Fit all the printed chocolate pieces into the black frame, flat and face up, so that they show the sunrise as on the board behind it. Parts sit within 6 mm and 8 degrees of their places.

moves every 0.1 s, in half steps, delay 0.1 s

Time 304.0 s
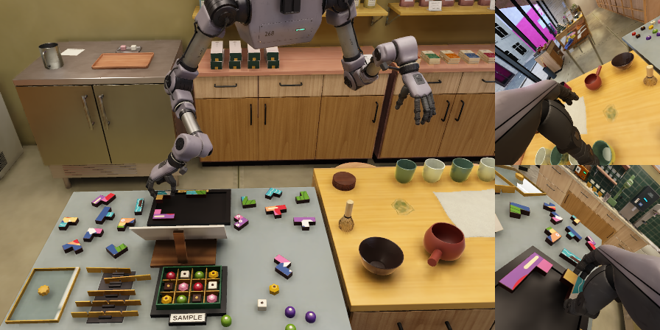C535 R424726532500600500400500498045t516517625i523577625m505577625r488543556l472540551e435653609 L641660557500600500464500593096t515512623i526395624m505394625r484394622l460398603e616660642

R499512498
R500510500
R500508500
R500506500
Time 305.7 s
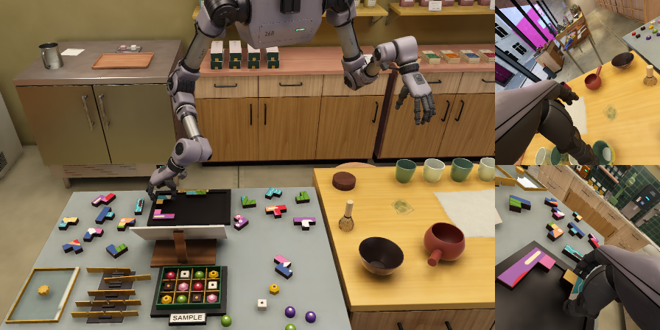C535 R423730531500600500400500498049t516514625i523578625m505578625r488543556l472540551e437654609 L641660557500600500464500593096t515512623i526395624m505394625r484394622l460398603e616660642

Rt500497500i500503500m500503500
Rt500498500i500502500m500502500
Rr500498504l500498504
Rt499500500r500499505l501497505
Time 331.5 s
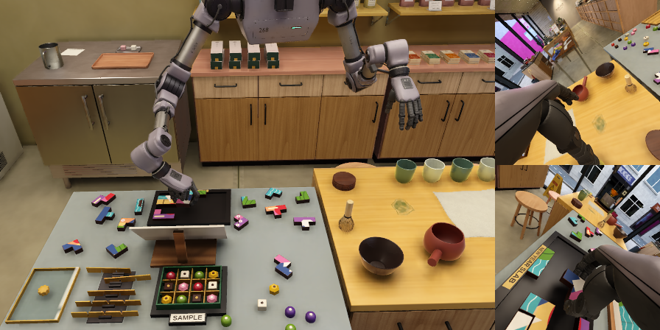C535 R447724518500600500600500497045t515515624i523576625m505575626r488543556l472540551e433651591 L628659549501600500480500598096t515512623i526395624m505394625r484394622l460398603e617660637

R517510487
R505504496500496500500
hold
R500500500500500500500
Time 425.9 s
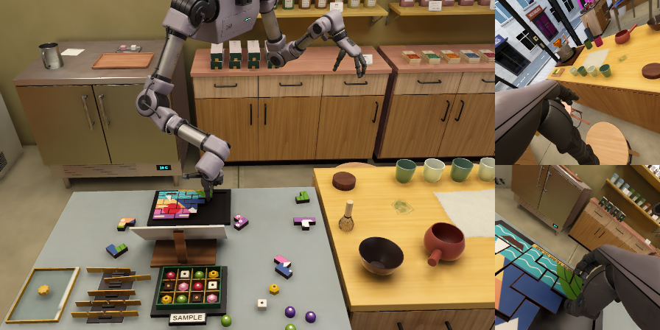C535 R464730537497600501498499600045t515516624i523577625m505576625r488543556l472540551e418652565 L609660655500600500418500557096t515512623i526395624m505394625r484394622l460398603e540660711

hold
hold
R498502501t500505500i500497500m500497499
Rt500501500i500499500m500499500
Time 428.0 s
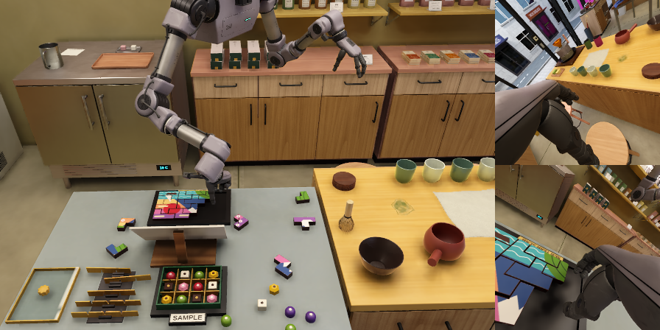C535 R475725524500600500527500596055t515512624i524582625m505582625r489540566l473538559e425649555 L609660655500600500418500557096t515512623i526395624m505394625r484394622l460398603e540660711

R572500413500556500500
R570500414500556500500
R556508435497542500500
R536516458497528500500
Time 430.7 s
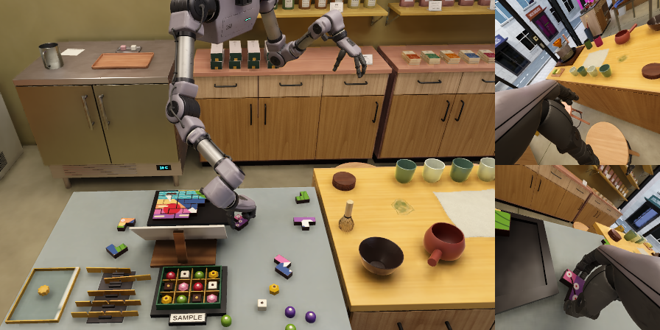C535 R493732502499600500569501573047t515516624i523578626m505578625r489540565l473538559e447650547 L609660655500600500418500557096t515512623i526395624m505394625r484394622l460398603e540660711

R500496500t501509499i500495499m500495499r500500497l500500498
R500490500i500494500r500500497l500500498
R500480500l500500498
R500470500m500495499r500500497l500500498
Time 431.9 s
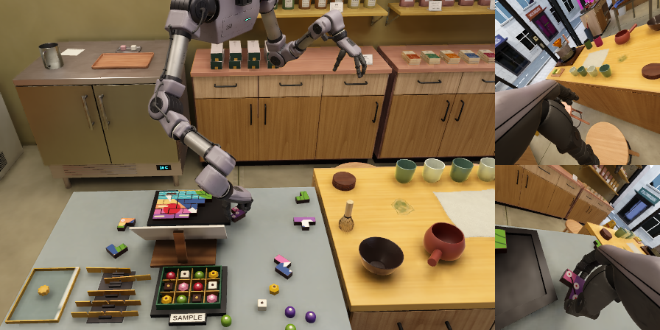C535 R489724504500600499580500560045t515517624i523577626m505577625r488542556l472539551e427647549 L609660655500600500418500557096t515512623i526395624m505394625r484394622l460398603e540660712

R469500516502538499500
R468500514500538500500
R468500514500538500500
R468500514500538500500
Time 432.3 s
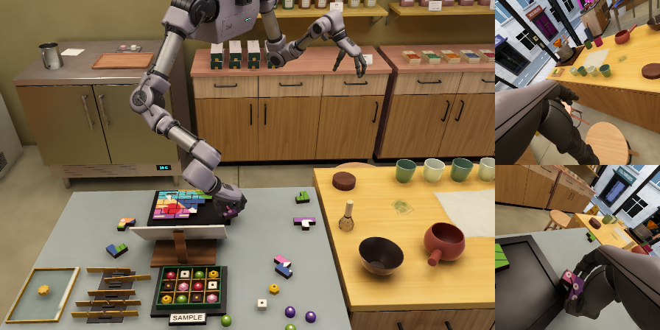C535 R483724507499600500593501537045t515517624i523577626m505577625r488542556l472539551e413641552 L609660655500600500418500557096t515512623i526395624m505394625r484394622l460398603e540660712

R468500514499538498500
R468500514499538498500
R473504513502532499500
R480510510500524500500
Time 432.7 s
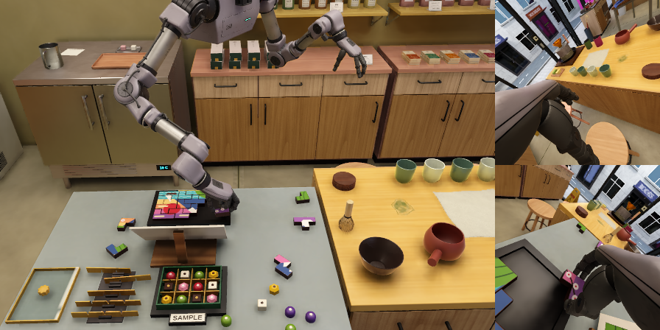C535 R476724510500600500599500511045t515517624i523577626m505577625r488542556l472539551e402635554 L609660655500600500418500557096t515512623i526395624m505394625r484394622l460398603e540660712

R489510506500514500500
R495506504
hold
hold
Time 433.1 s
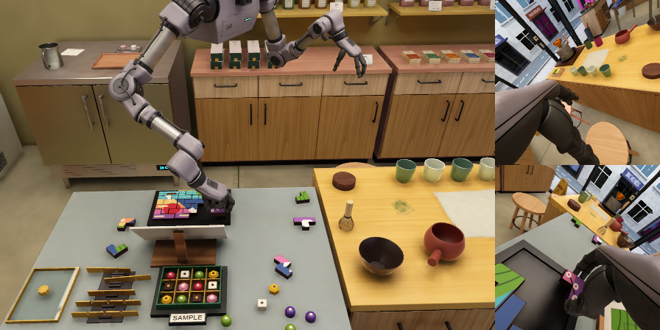C535 R474725511500600500600500502045t515517624i523577626m505577625r488542556l472539551e401634556 L609660655500600500418500557096t515512623i526395624m505394625r484394622l460398603e540660711

hold
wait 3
R500502500
R502506499
R502508499
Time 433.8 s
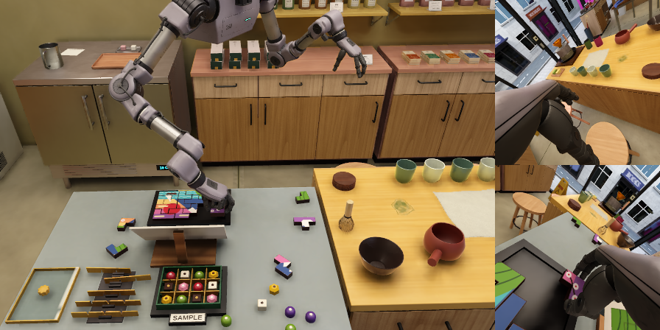C535 R474726511500600500600500502045t515517624i523577626m505577625r488542556l472539551e401635556 L609660655500600500418500557096t515512623i526395624m505394625r484394622l460398603e540660711

R503510500
R500510500
R500508500
R500506500
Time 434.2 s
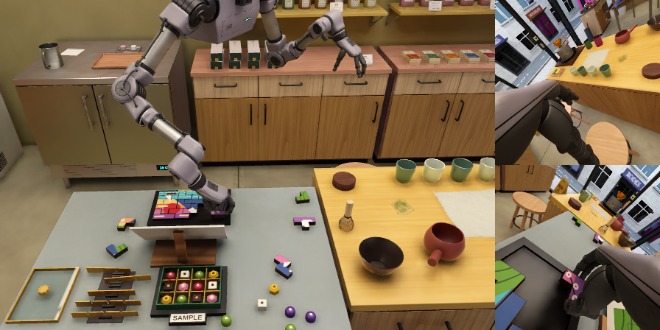C535 R474728511500600500600500502045t515517624i523577626m505577625r488542556l472539551e402637557 L609660655500600500418500557096t515512623i526395624m505394625r484394622l460398603e540660711

R500506500
R500506500
R502506499
R500506497
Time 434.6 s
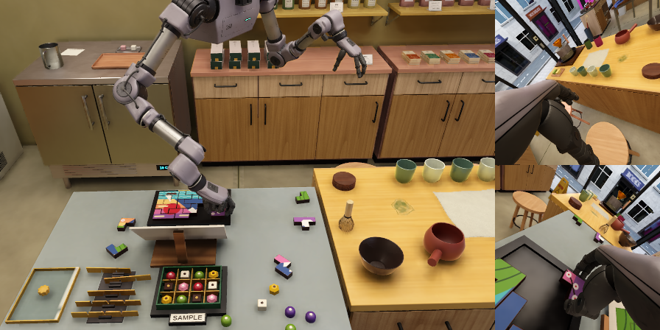C535 R475729511500600500600500502045t515517624i523577626m505577625r488542556l472539551e403638558 L609660655500600500418500557096t515512623i526395624m505394625r484394622l460398603e540660711

R500506497
R502504499
Rt499509499i500495499m500496500r500501499l500501500
hold
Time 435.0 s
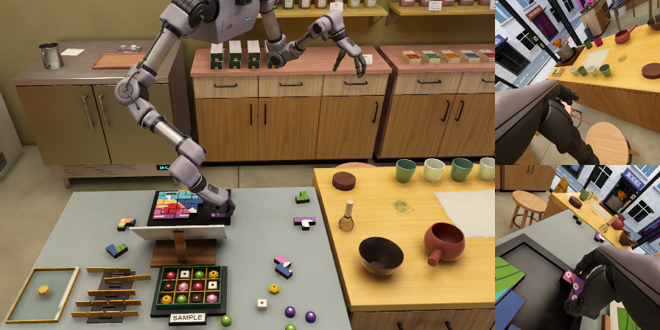C535 R475730511500600500600500502045t515516624i523577626m505577625r488543556l472540551e404639558 L609660655500600500418500557096t515512623i526395624m505394625r484394622l460398603e540660711

hold
hold
R502500499
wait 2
Rt500505500i500498500m500498500
R502502499t500501500i500501500m500501500
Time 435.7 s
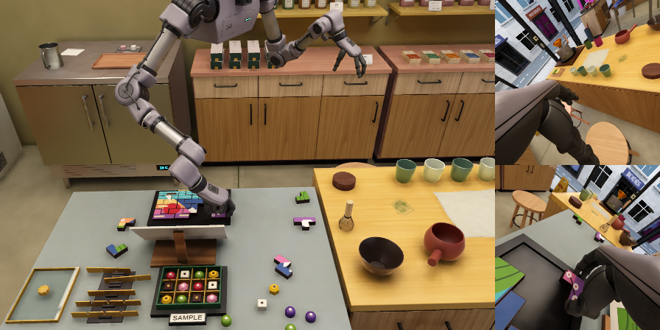C535 R475730511500600500600500502045t514516624i523576625m505577626r488543555l472540551e404639558 L609660655500600500418500557096t515512623i526395624m505394625r484394622l460398603e540660711

Rt500499500
Ri500501500m500501500
Ri500501500m500501500
Rt500499500i500502500m500502500
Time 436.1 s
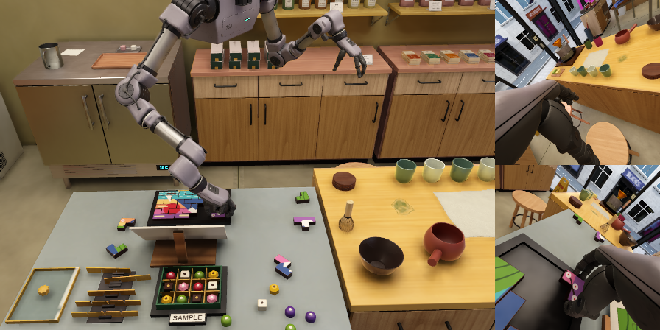C535 R475730510500600500600500502049t515514624i523578625m505578626r488543555l472540551e404639558 L609660655500600500418500557096t515512623i526395624m505394625r484394622l460398603e540660711

Rt500497500i500503500m500504500
Rm500505500
Rm500503500
Rt500500499
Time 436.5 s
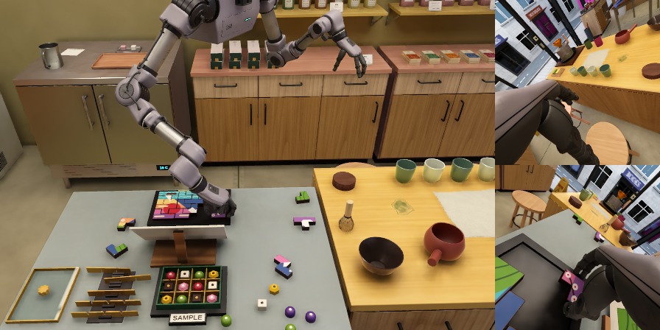C535 R475730510500600500600500502055t514511624i524581625m505582626r488543555l472540551e404640558 L609660655500600500418500557096t515512623i526395624m505394625r484394622l460398603e540660711

R500498500t500499500i500501500m500501500
R500490500
R497480502500502500500i500501500r500499503l500499502
R487474510500510500500t500501500r500497506l500499504
R476476521500520500500m500499500r500497507l500499504
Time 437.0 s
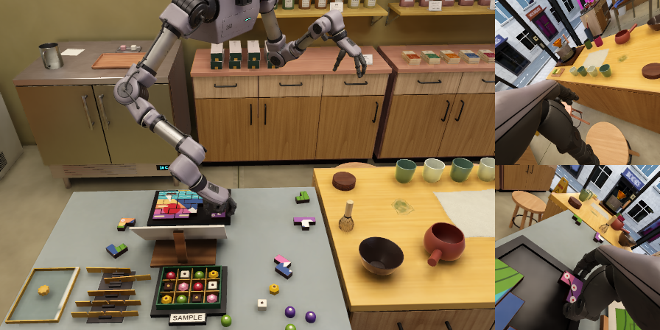C535 R475727511500600500600500501057t514511624i524581625m505583626r488542557l472540552e401636557 L609660655500600500418500557096t515512623i526395624m505394625r484394622l460398603e540660711

R461486535500532500500t501501500r500499506l500499505
R449496542500542500500r500500504
R444500542500546500500r500500503l500499503
R445500537499546498500l500499502
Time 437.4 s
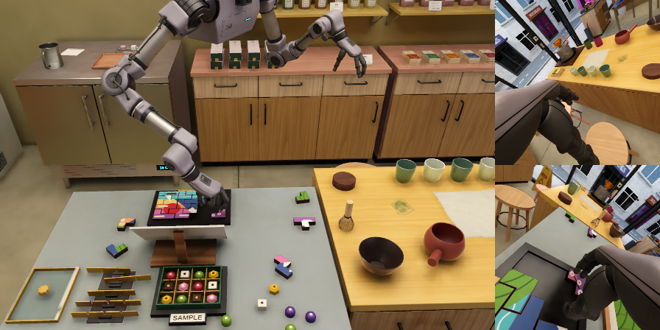C535 R466725517499600500597501477055t515511624i524582625m505582626r489540565l473538558e390629564 L609660655500600500418500557096t515512623i526395624m505394625r484394622l460398603e540660712

R445500530499548498500
R447500523500548500500
R447502516500546500500
R450502510500542500500
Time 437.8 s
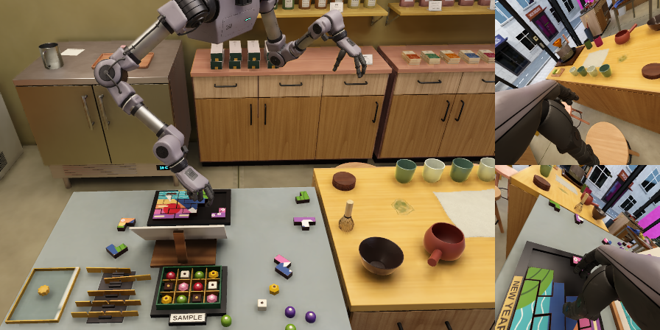C535 R455724523500600500585500447055t515511624i524582625m505582626r489540566l473538559e384626575 L609660655500600500418500557096t515512623i526395624m505394625r484394622l460398603e540660712

R452502506500540500500
R456502501500538500500
R455502497499538498500
R450500490499542498500
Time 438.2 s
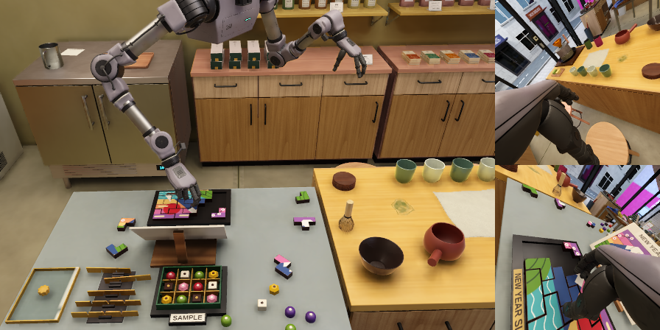C535 R445725524500600500567501426055t515511624i524582625m505582626r489540566l473538559e380621576 L609660655500600500418500557096t515512623i526395624m505394625r484394622l460398603e540660711

R448500484499546498500
R446500478500548500500
R445500474500548500500
R445500467500548500500
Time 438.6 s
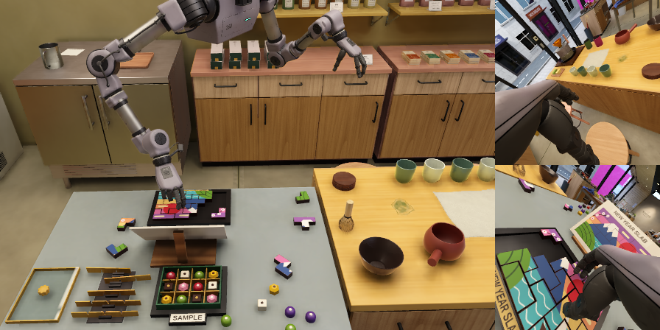C535 R435725521500600500540500409055t515511624i524582625m505582626r489540566l473538559e379618575 L609660655500600500418500557096t515512623i526395624m505394625r484394622l460398603e540660711

R444500460500548500500
R443500455500548500500
R445500451498546501500
R445500444500548503500
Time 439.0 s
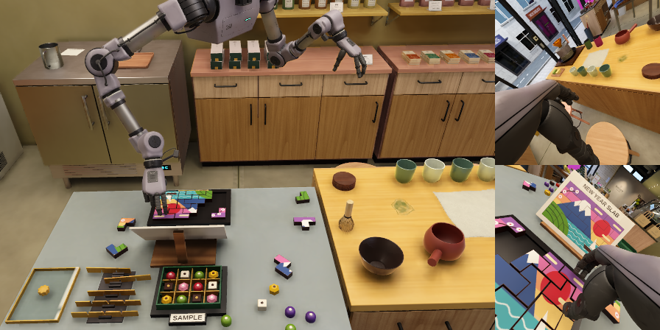C535 R423725513501600500508500400055t515511624i524582625m505582626r489540566l473538559e379617572 L609660655500600500418500557096t515512623i526395624m505394625r484394622l460398603e540660711

R446500436501548502500
R448498429500546500500
R446498426498546501500
R447500420498546501500
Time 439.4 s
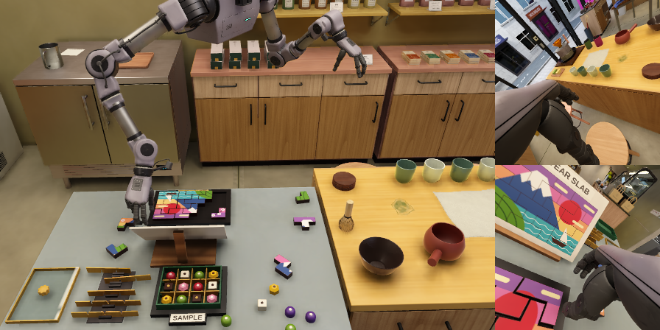C535 R412725499501600500474501403055t515511624i524582625m505582626r489540566l473538559e382618565 L609660655500600500418500557096t515512623i526395624m505394625r484394622l460398603e540660711

R446500413498546501500
R447500404500546503500
R450502405501544502500
R463510425500534500500
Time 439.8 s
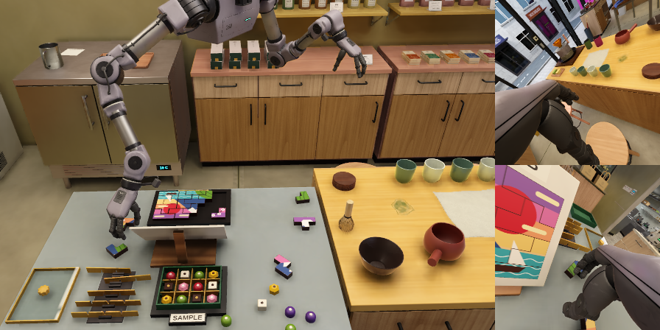C535 R401725481500600500444500417055t515511624i524582625m505582626r489540566l473538559e391624558 L609660655500600500418500557096t515512623i526395624m505394625r484394622l460398603e540660711

R475516451498522501500
R489514478500512503500
hold
hold
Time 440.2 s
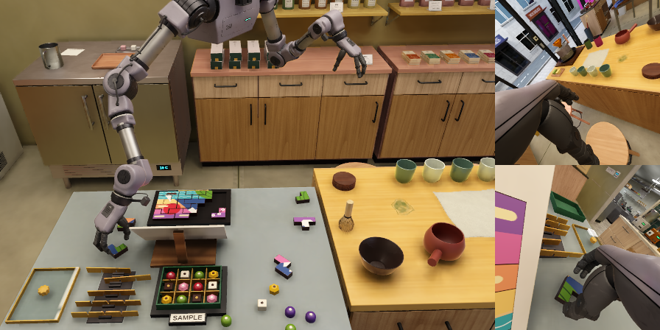C535 R396727472500600500433501426055t515511624i524582625m505582626r489540566l473538559e397631556 L609660655500600500418500557096t515512623i526395624m505394625r484394622l460398603e540660711

hold
hold
hold
hold
R502506499
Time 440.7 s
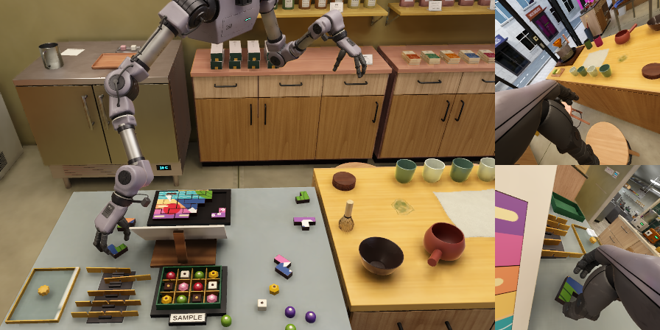C535 R396727472500600500433500426055t515511624i524582625m505582626r489540566l473538559e397631556 L609660655500600500418500557096t515512623i526395624m505394625r484394622l460398603e540660711

R503514498
R502520499
R502520499
R500518500
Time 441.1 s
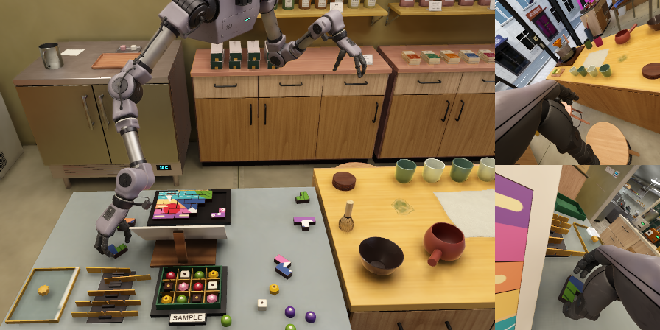C535 R397731472500600500433500426055t515511624i524582625m505582626r489540566l473538559e401635557 L609660655500600500418500557096t515512623i526395624m505394625r484394622l460398603e540660711

R500514500
R500508500
hold
hold
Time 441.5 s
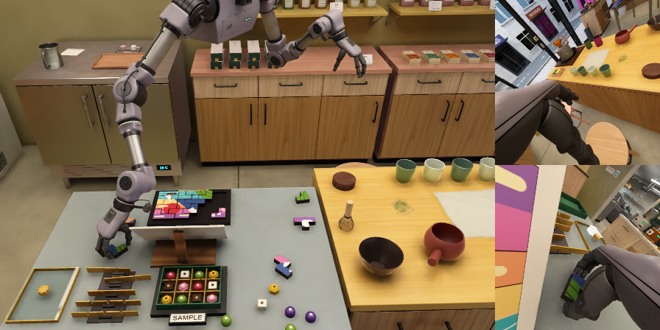C535 R397733472500600500433500426055t515511624i524582625m505582626r489540566l473538559e403637557 L609660655500600500418500557096t515512623i526395624m505394625r484394622l460398603e540660711

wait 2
Rt500503500i500497500m500496500
Rt500505500i500495500m500495500
Rt500505500i500495500m500495500
Rt500504500i500495500m500494500
Rt499500500i500499500m500499500
Rt500505500i500499500m500498499r500500499l500500499
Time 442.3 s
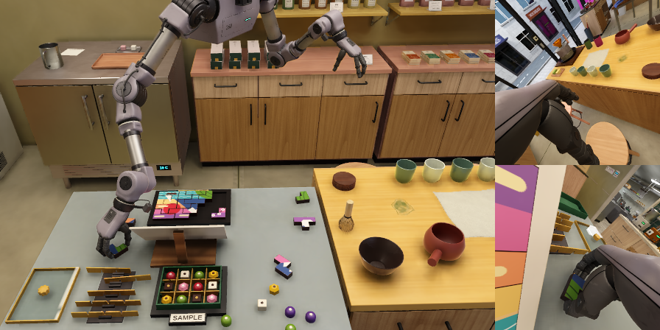C535 R397733472500600500433500426047t515515625i523576625m505576626r489540566l473538559e403637557 L609660655500600500418500557096t515512623i526395624m505394625r484394622l460398603e540660711

Rt501510499i500497500m500497499r500500497l500500497
Rm500496499
R500496500t501510498i500494499m500494498r500500497l500500498
R500490500m500494499r500500497l500500498
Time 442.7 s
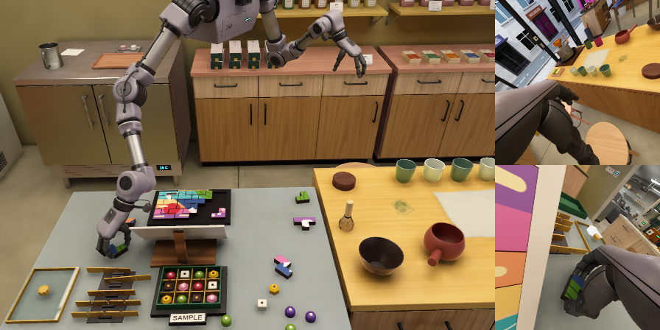C535 R397733472500600500433500426046t515516625i523577626m505577626r489540563l473538557e403637557 L609660655500600500418500557096t515512623i526395624m505394625r484394622l460398603e540660711

R499480498l500500498
R499470498t501510499r500500497l500500498
R500466500
R500474500r500501497l500501498
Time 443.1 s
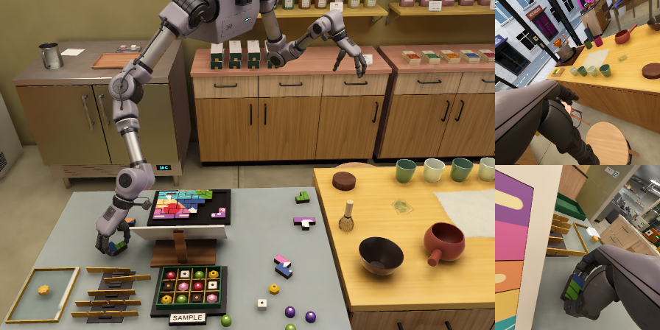C535 R397728471500600500433500426045t515516624i523576625m505576626r489540559l473538554e398631556 L609660655500600500418500557096t515512623i526395624m505394625r484394622l460398603e540660711

R507482510499496498500
R521486527499494498500
R536488553500488500500r500501499l500501498
R551494574502484499500
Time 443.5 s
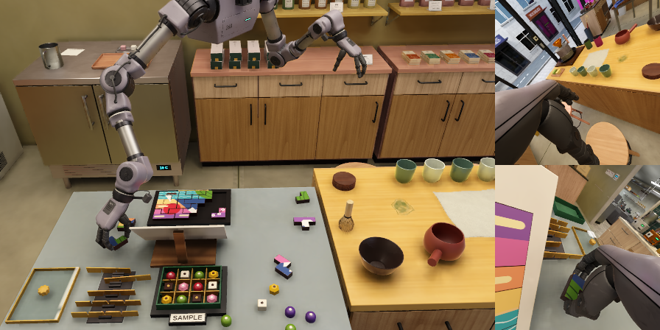C535 R399724475500600499435499424045t515516624i523576625m505576626r488541557l473539552e392625557 L609660655500600500418500557096t515512623i526395624m505394625r484394622l460398603e540660711

R563500585502482499500
R566502583502482499500r500501499l500501500
R566502580500480500500
R565500576500480500500
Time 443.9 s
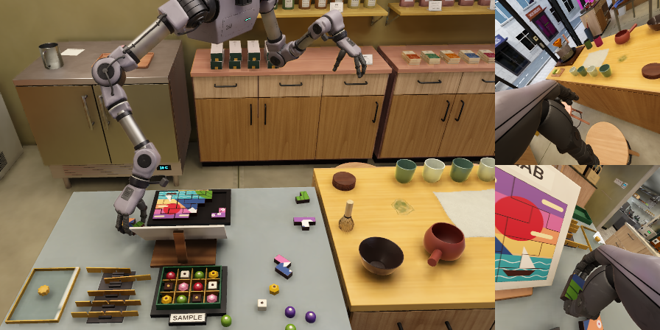C535 R412724492500600500445500416045t515516624i523576625m505576626r488543556l472540551e386623564 L609660655500600500418500557096t515512623i526395624m505394625r484394622l460398603e540660711

R569500573502480499500
R567500567502480499500
R566500563502480499500
R565502559502482499500
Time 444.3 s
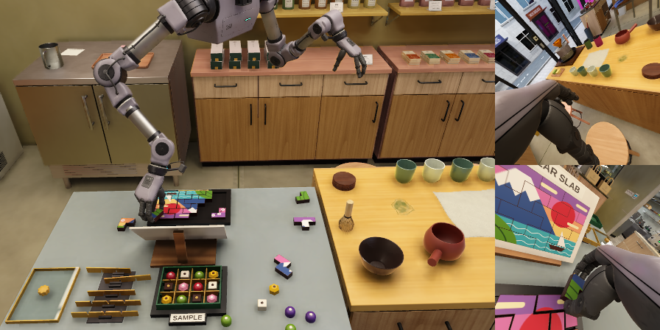C535 R425723506500600500457500409045t515516624i523576625m505576626r488543556l472540551e385629575 L609660655500600500418500557096t515512623i526395624m505394625r484394622l460398603e540660711

R567502555500482500500
R569500551500480500500
R566500547500480500500
R564500541500480497500
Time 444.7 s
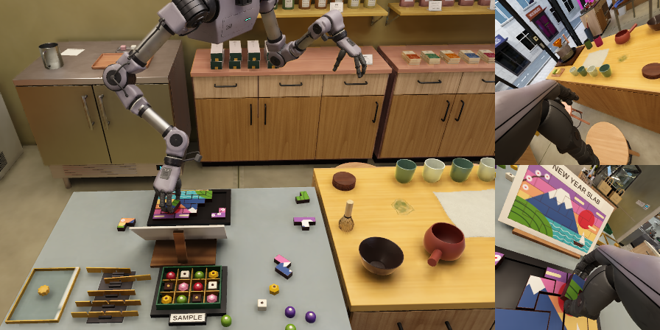C535 R439724518500600500470500405045t515516624i523576625m505576626r488543556l472540551e390638588 L609660655500600501418500557096t515512623i526395624m505394625r484394622l460398603e540660711

R568500539502480499500
R565500533500482500500
R567500529500482500500
R566500527500480500500
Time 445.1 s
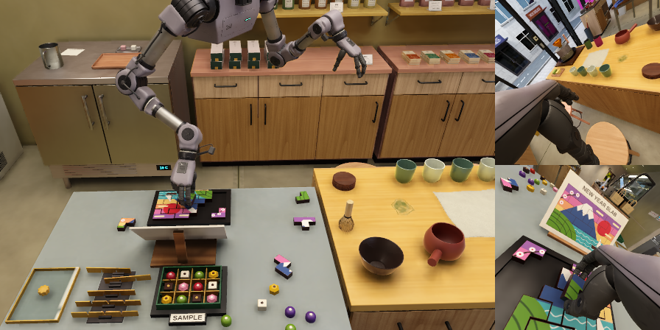C535 R452723525500600500483500401045t515516624i523576625m505576626r488543556l472540551e398646599 L609660655500600500418500557096t515512623i526395624m505394625r484394622l460398603e540660711

R565500523502480499500
R565500519502480499500
R560504512499484498500
R543512507499488498500
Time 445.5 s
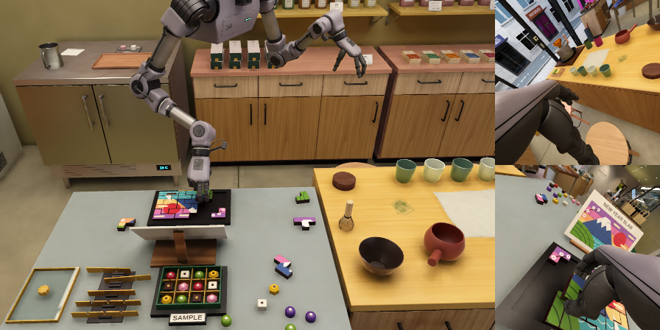C535 R466724530500600500497500400045t515516624i523576625m505576626r488543556l472540551e407653606 L609660655500600501418500557096t515512623i526395624m505394625r484394622l460398603e540660711

R524514505500492500500
hold
hold
hold
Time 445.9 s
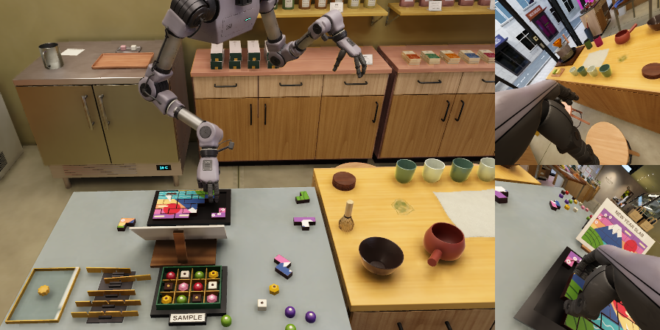C535 R470725531500600500502500400045t515516624i523576625m505576626r488543556l472540551e410655607 L609660655500600500418500557096t515512623i526395624m505394625r484394622l460398603e540660711

hold
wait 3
R500502500
R503504500
R503506500
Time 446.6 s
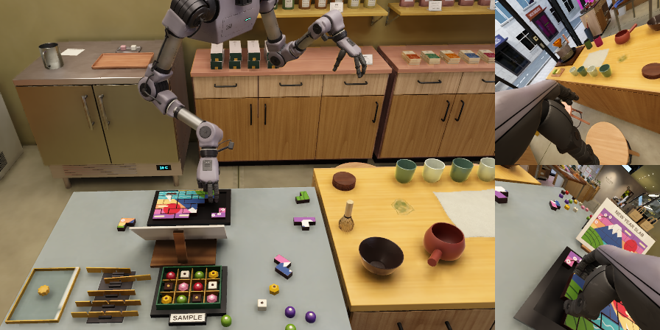C535 R470726531500600500502500400045t515516624i523576625m505576626r488543556l472540551e411655607 L609660655500600500418500557096t515512623i526395624m505394625r484394622l460398603e540660711

R502506499
R500506500
R500506500
R500506500
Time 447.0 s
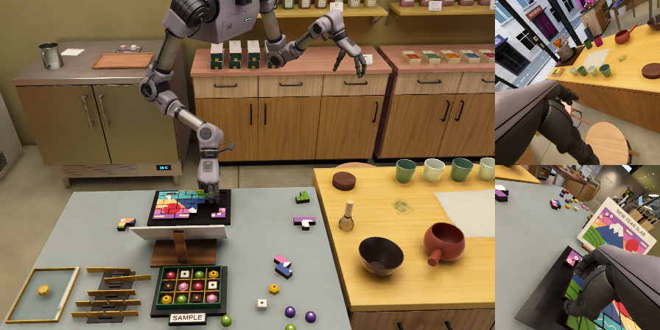C535 R470727531500600500502500400045t515516624i523576625m505576626r488543556l472540551e411655607 L609660655500600500418500557096t515512623i526395624m505394625r484394622l460398603e540660711

R500510500
R498512501
R498512501
R498510501
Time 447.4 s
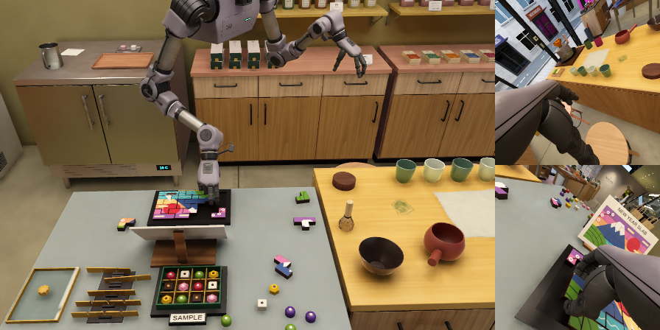C535 R470729531500600500502500400045t515516624i523576625m505576626r488543556l472540551e412655607 L609660655500600500418500557096t515512623i526395624m505394625r484394622l460398603e540660711

R500508500
hold
R500502500
hold
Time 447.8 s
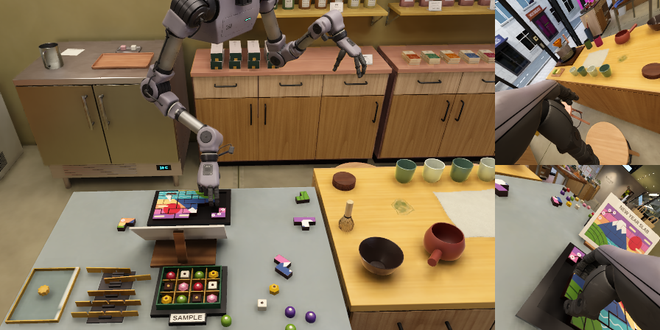C535 R470731531500600500502500400045t515516624i523576625m505576626r488543556l472540551e412656608 L609660655500600500418500557096t515512623i526395624m505394625r484394622l460398603e540660711

hold
R500500500
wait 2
R500502500t500505500i500498500m500497500
Rt501500500i500499500m500499500
Rt500499500i500501500m500501500
hold
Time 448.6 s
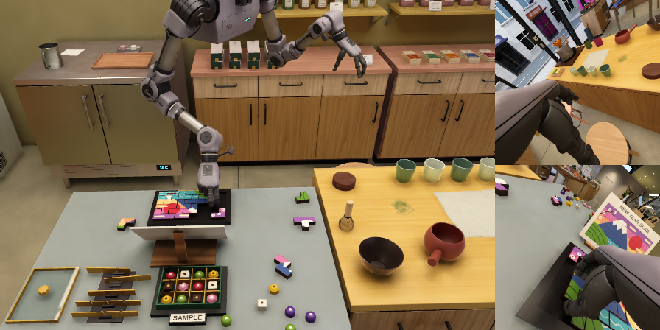C535 R470731531500600500502500400047t516514624i523576625m505576626r488543556l472540551e412656608 L609660655500600500418500557096t515512623i526395624m505394625r484394622l460398603e540660711

Ri500501500m500502500
Rt500499500i500502500
Rt500497500i500503500m500503500
hold
